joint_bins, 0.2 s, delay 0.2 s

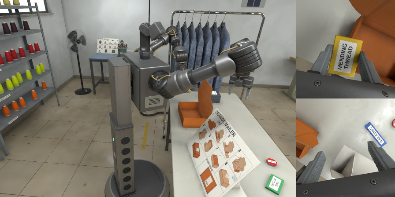R joints 139 46 -123 111 -74 26 -54, 501 -340 342, 16 8 -98, 43 -90 0, 82. L joints 119 14 -121 129 -58 -10 9, 465 117 183, 31 -6 -95, -19 -98 0, 48. Torso joints 734. Base. Camera -345 -1034 795, 34 82 -45, 93 -37 2

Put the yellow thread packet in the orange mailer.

128 128 128 128 128 128 129 190 110 117 125 115 132 115 114 90 128 128 128 128
